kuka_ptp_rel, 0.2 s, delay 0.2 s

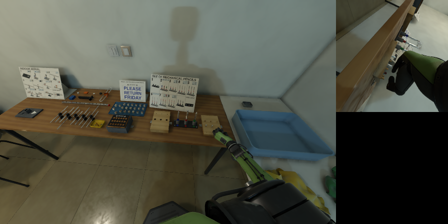R joints -8 41 60 27 -41, 483 -538 49, 76 -62 -22, 63 77 0, 5, tips 18 33 106, 18 62 108, 6 43 74, -10 40 66. Torso joints 760. Base. Head -17 45. Camera 127 -24 737, 67 -20 -71, -29 -96 0

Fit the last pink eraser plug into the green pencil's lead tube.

PTP_REL {A1 1.07, A2 -1.18, A3 -2.09, A4 0.79, A5 -1.08}
GRIP(4.7)
